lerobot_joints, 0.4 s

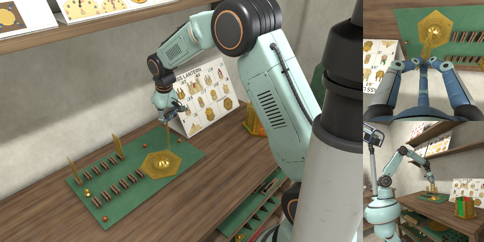R joints 6 27 92 -7 44 -60, 573 -78 1049, 19 -11 -98, 52 86 1, 0, tips 0 -9 146, 5 3 145, -6 4 145. Torso joints 312. Base. Camera -61 406 1587, 61 -55 -57, -69 -72 -5
{"j1.pos": 5.6, "j2.pos": 27.2, "j3.pos": 92.2, "j4.pos": -6.5, "j5.pos": 44.1, "j6.pos": -60.1, "grip.pos": 0, "thumb_x.pos": 0.0, "thumb_y.pos": -9.1, "thumb_z.pos": 145.7, "index_x.pos": 4.8, "index_y.pos": 3.5, "index_z.pos": 145.4, "middle_x.pos": -5.6, "middle_y.pos": 3.6, "middle_z.pos": 145.3, "t1.pos": 312.3, "forward.pos": 0.0, "left.pos": 0.0, "turn_left.pos": 0.0}

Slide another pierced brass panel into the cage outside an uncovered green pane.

{"j1.pos": 15.2, "j2.pos": 24.9, "j3.pos": 94.3, "j4.pos": -6.8, "j5.pos": 45.4, "j6.pos": -59.0, "grip.pos": 13, "thumb_x.pos": 0.0, "thumb_y.pos": 10.6, "thumb_z.pos": 133.6, "index_x.pos": -18.0, "index_y.pos": -10.6, "index_z.pos": 125.4, "middle_x.pos": 17.8, "middle_y.pos": -10.4, "middle_z.pos": 125.6, "t1.pos": 312.3, "forward.pos": 0.0, "left.pos": 0.0, "turn_left.pos": 0.0}
